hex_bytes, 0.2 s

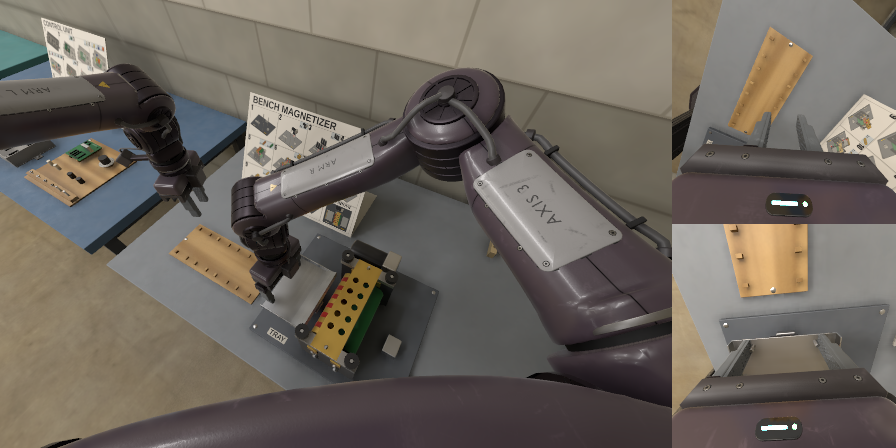R -123 604 274, 0 100 0, 49 0 87, 95. L -328 506 422, 0 100 0, 8 0 100, 36. Base. Camera 1508, 0 81 59, 100 0 0

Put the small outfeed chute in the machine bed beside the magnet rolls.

7F380C802800800800396800800800800800800ABA800800800
